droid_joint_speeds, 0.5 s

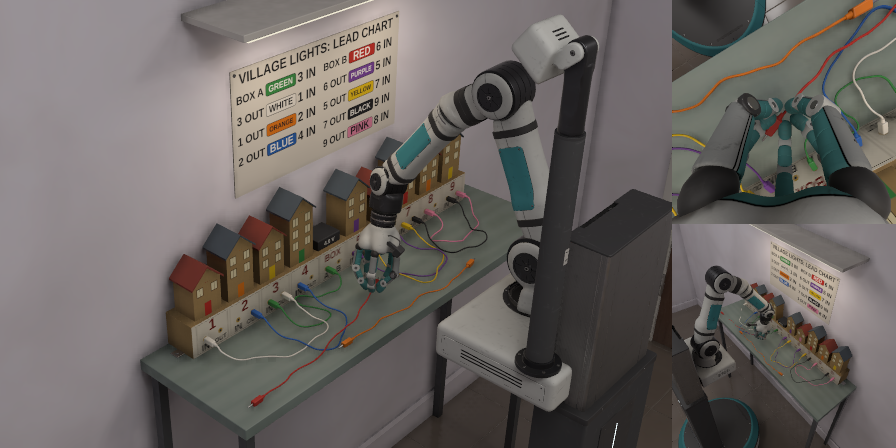R joints -1 16 127 21 43 -25, 452 69 920, -6 24 -97, 99 17 -2, 17, tips 0 -17 147, 15 -5 146, 9 13 147, -9 15 147, -16 -7 147. Torso joints 667. Base. Camera -800 1597 2229, 58 -64 -50, -74 -67 1

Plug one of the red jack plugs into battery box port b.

[-0.05, 0.16, -0.27, -0.45, 0.01, -0.85, 0.91, 0.000, 0.000, 0.000, 0.000, 0.000, 0.000, 0.000, 0.000, 0.000, 0.000, -0.004, -0.001, 0.002, 0.002, -0.001, 0.000, 0.000, 0.000, 0.000]
